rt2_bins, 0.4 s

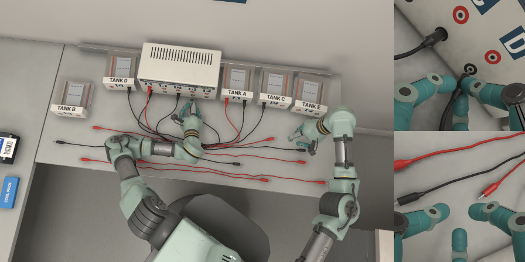R 591 -34 86, -24 24 -94, 28 95 17, 25, tips 0 -21 147, 17 10 146, -18 11 147. L 474 392 36, 73 56 -39, 44 5 90, 8, tips 0 11 145, 11 -6 145, -12 -5 146. Base. Camera 147 121 1242, 20 15 -97, 59 -81 0

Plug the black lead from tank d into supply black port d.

0 128 128 128 128 128 128 209 128 128 128 128 128 128 128 128 128 134 132 128 128 128 128 255 128 128 128 128 128 128 128 128 128 128 128 128
